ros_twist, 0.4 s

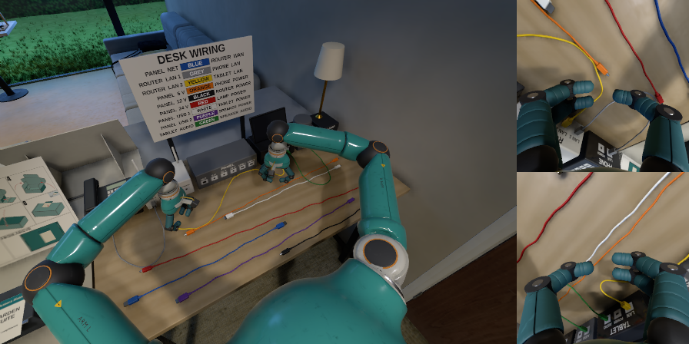R 527 -241 87, 0 -2 -100, 70 71 -1, 23, tips 0 -21 130, 12 19 131, -12 20 131. L 533 127 92, 1 1 -100, -70 71 -1, 24, tips 0 21 130, 12 -20 131, -12 -20 130. Base. Camera 41 100 754, 61 -33 -72, -49 -87 -1

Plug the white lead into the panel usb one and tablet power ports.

right_twist: {linear: {x: 0.000, y: 0.000, z: 0.000}, angular: {x: 0.00, y: 0.00, z: 0.00}}
right_gripper: {position: 0.023}
right_thumb: {thumb_x: 0.000, thumb_y: 0.000, thumb_z: 0.000}
right_index: {index_x: 0.000, index_y: 0.000, index_z: 0.000}
right_middle: {middle_x: 0.000, middle_y: 0.000, middle_z: 0.000}
left_twist: {linear: {x: 0.000, y: 0.000, z: 0.000}, angular: {x: 0.00, y: 0.00, z: 0.00}}
left_gripper: {position: 0.023}
left_thumb: {thumb_x: 0.000, thumb_y: 0.000, thumb_z: 0.000}
left_index: {index_x: 0.000, index_y: 0.000, index_z: 0.000}
left_middle: {middle_x: 0.000, middle_y: 0.000, middle_z: 0.000}
cmd_vel: {linear: {x: -0.018, y: -0.023}, angular: {z: 0.000}}
